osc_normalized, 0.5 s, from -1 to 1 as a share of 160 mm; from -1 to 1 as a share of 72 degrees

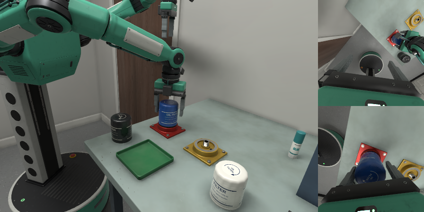R 706 -82 84, 1 -1 -100, 100 -4 1, 89. L 638 120 356, 0 0 -100, 0 -100 0, 110. Camera 849 -747 396, -25 89 -40, 96 28 3

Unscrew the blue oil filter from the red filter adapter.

[-0.004, 0.000, 0.000, -0.001, 0.000, -0.111, 0.11, 0.000, 0.000, 0.000, 0.000, 0.000, 0.000, -1.00]
